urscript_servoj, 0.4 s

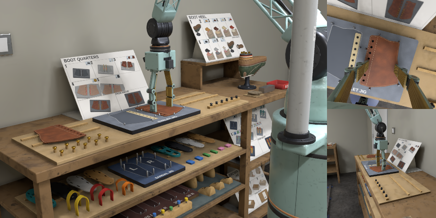R joints 7 43 108 0 29 -13, 769 -92 52, 0 0 -100, 11 -99 0, 100. Torso joints 161. Camera -433 1061 477, 69 -67 -26, -70 -71 -2
servoj([0.1235, 0.7577, 1.8814, 0.0007, 0.5020, -0.2320])
rq_move(109)
set_torso([0.161])

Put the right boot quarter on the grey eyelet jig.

servoj([0.1119, 0.7356, 1.8790, 0.0000, 0.5260, -0.2153])
rq_move(51)
